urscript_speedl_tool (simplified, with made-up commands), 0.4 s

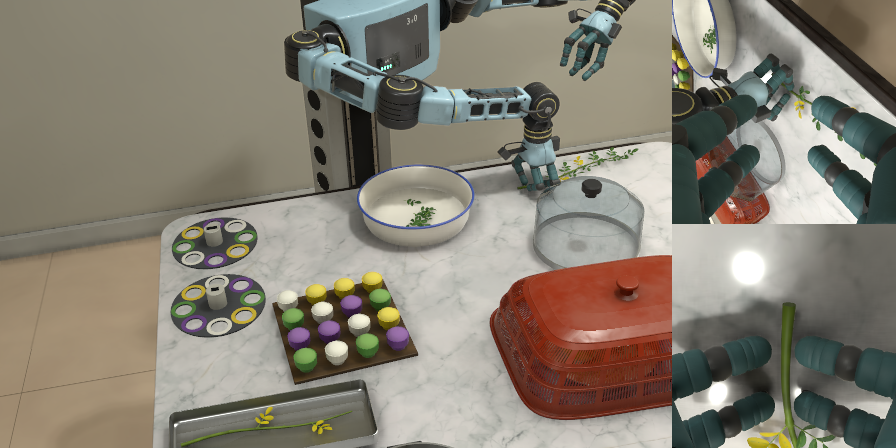R 363 1033 1583, 0 100 0, -29 0 96, 11, tips 19 -14 109, 19 13 108, -19 13 108, -19 -13 108. L 482 822 1755, -56 71 -43, 56 71 43, 32, tips 18 24 131, 19 -24 131, -19 -24 131, -19 24 131. Base. Camera 1786, -5 57 82, 100 9 0

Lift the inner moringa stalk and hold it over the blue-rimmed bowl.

right: speedl(in_tool([0.000, 0.000, 0.000, 0.00, 0.00, 0.00]), a=5)
right: rq_move(254)
right: set_thumb([0.000, 0.022, 0.000])
right: set_index([0.000, -0.023, 0.000])
right: set_middle([0.000, -0.022, 0.000])
right: set_ring([0.000, 0.023, 0.000])
left: speedl(in_tool([0.000, 0.000, 0.000, 0.00, 0.00, 0.00]), a=5)
left: rq_move(181)
left: set_thumb([0.000, 0.000, 0.000])
left: set_index([0.000, 0.000, 0.000])
left: set_middle([0.000, 0.000, 0.000])
left: set_ring([0.000, 0.000, 0.000])
set_base([0.000, 0.000, 0.000])
